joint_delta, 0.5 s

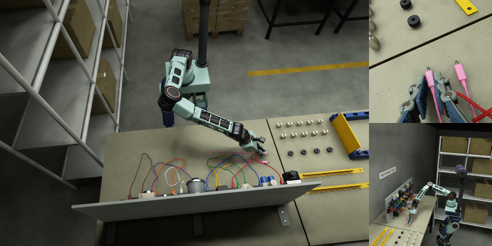R joints 18 75 67 98 -67 26 -13, 523 399 31, 11 64 -76, 99 -17 -1, 13. Torso joints 376. Base. Camera 993 -42 1164, -53 2 -85, 9 100 -3

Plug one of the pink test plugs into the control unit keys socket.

R465334496621435435758487 T501 B500500500
